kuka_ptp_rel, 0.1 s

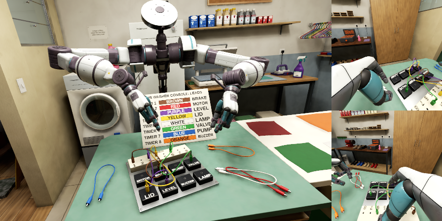R joints 119 57 -112 119 55 -37 93, 690 -105 210, 1 52 -85, 100 -1 0, 85, tips 21 -13 152, 21 130 153, 9 54 93. L joints 85 57 -73 108 61 -47 66, 749 152 176, 1 -50 -87, -100 0 -1, 14, tips 22 -34 153, 23 -82 155, 9 -54 92. Torso joints 511. Base. Camera 1442 -127 536, -93 8 -35, 11 99 -7

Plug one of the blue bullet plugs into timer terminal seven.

R: PTP_REL {A1 -0.25, A2 -0.03, A3 0.48, A4 0.06, A5 -1.39, A6 -2.10, A7 2.18}
R: GRIP(72.5)
R: SET_thumb({thumb_x 0.0, thumb_y 4.0, thumb_z 0.1})
R: SET_index({index_x 0.0, index_y -3.4, index_z 1.1})
L: GRIP(14.1)
